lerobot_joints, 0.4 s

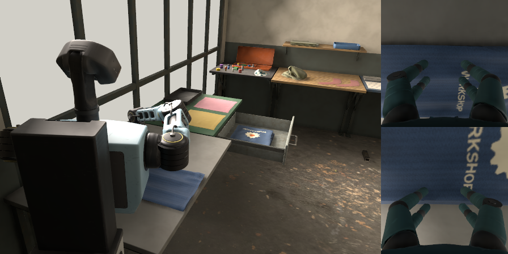R joints 95 3 -117 56 -70 71 159, 558 -24 789, 0 0 -100, 34 94 -1, 59, tips 18 -37 131, 19 37 131, -19 37 131, -19 -37 131. L joints 60 26 -76 111 65 -100 -30, 380 39 788, 0 0 -100, 34 94 1, 59, tips 19 38 131, 19 -37 131, -19 -38 131, -19 37 131. Torso joints 605. Base. Camera -690 -309 1512, 91 3 -40, 4 -100 3
{"right_j1.pos": 94.8, "right_j2.pos": 2.7, "right_j3.pos": -117.4, "right_j4.pos": 56.1, "right_j5.pos": -70.1, "right_j6.pos": 70.8, "right_j7.pos": 158.6, "right_grip.pos": 53, "right_thumb_x.pos": 18.2, "right_thumb_y.pos": -37.5, "right_thumb_z.pos": 131.2, "right_index_x.pos": 18.6, "right_index_y.pos": 37.4, "right_index_z.pos": 130.9, "right_middle_x.pos": -18.6, "right_middle_y.pos": 37.3, "right_middle_z.pos": 131.2, "right_ring_x.pos": -18.6, "right_ring_y.pos": -37.5, "right_ring_z.pos": 130.8, "left_j1.pos": 60.3, "left_j2.pos": 25.8, "left_j3.pos": -75.9, "left_j4.pos": 111.2, "left_j5.pos": 64.7, "left_j6.pos": -99.6, "left_j7.pos": -30.0, "left_grip.pos": 53, "left_thumb_x.pos": 18.8, "left_thumb_y.pos": 37.7, "left_thumb_z.pos": 130.8, "left_index_x.pos": 18.6, "left_index_y.pos": -37.5, "left_index_z.pos": 131.1, "left_middle_x.pos": -18.6, "left_middle_y.pos": -37.7, "left_middle_z.pos": 130.9, "left_ring_x.pos": -18.6, "left_ring_y.pos": 37.4, "left_ring_z.pos": 131.2, "t1.pos": 605.2, "forward.pos": 0.0, "left.pos": 0.0, "turn_left.pos": 0.0}

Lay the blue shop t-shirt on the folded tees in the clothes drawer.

{"right_j1.pos": 92.2, "right_j2.pos": 2.1, "right_j3.pos": -118.4, "right_j4.pos": 55.1, "right_j5.pos": -71.2, "right_j6.pos": 68.3, "right_j7.pos": 158.7, "right_grip.pos": 53, "right_thumb_x.pos": 18.2, "right_thumb_y.pos": -37.7, "right_thumb_z.pos": 131.2, "right_index_x.pos": 18.6, "right_index_y.pos": 37.8, "right_index_z.pos": 130.9, "right_middle_x.pos": -18.6, "right_middle_y.pos": 36.9, "right_middle_z.pos": 131.9, "right_ring_x.pos": -18.6, "right_ring_y.pos": -37.2, "right_ring_z.pos": 130.9, "left_j1.pos": 58.4, "left_j2.pos": 26.0, "left_j3.pos": -77.6, "left_j4.pos": 109.4, "left_j5.pos": 62.3, "left_j6.pos": -96.9, "left_j7.pos": -31.2, "left_grip.pos": 53, "left_thumb_x.pos": 18.8, "left_thumb_y.pos": 37.9, "left_thumb_z.pos": 130.9, "left_index_x.pos": 18.6, "left_index_y.pos": -37.9, "left_index_z.pos": 131.1, "left_middle_x.pos": -18.6, "left_middle_y.pos": -37.4, "left_middle_z.pos": 130.9, "left_ring_x.pos": -18.6, "left_ring_y.pos": 37.7, "left_ring_z.pos": 131.2, "t1.pos": 605.2, "forward.pos": -0.1, "left.pos": 0.0, "turn_left.pos": 0.0}
